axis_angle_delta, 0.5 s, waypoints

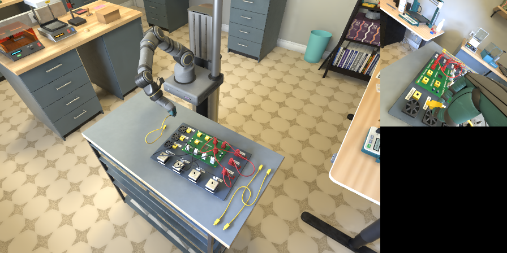R 458 258 991, -19 2 -98, 10 99 0, 1, tips 13 28 104, 13 47 105, 5 37 53. Base. Camera 1007 849 1758, -51 -45 -73, -62 78 -5

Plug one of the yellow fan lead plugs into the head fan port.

position: 4.5 4.3 0.6; rotation: -0.09 -0.99 0.04 33.3; gripper: 0.0; thumb: 0.1 1.2 -0.4; index: 0.2 -1.2 -0.4; middle: 0.0 0.0 0.0
base: 0.0 0.0 0.0
